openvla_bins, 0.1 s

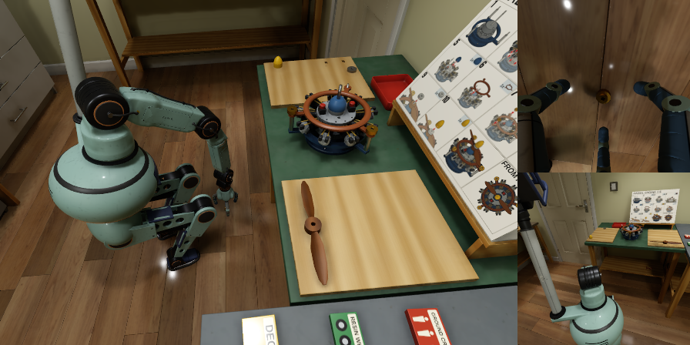R -175 181 1606, -2 69 72, 94 25 -22, 101, tips 0 -62 147, 49 28 147, -49 28 146. Base. Camera 1342, -4 -67 -74

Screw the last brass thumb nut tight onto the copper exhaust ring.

128 128 129 128 130 127 147 128 130 128 125 127 128 130 127 128 128 128 128
